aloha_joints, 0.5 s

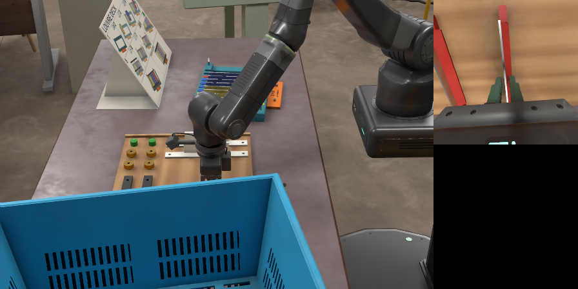R joints -36 61 74 0 45 36, 562 283 40, 0 0 -100, 0 -100 0, 14. Torso joints 481. Base. Camera 516 1531 951, 2 -85 -53, -100 -1 -2
[-0.626, 1.062, 1.293, 0.004, 0.785, 0.621, 0.13, 0.481, 0.000, 0.000, 0.000]

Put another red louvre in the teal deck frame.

[-0.627, 1.062, 1.295, 0.003, 0.783, 0.622, 0.00, 0.481, 0.000, 0.000, 0.000]
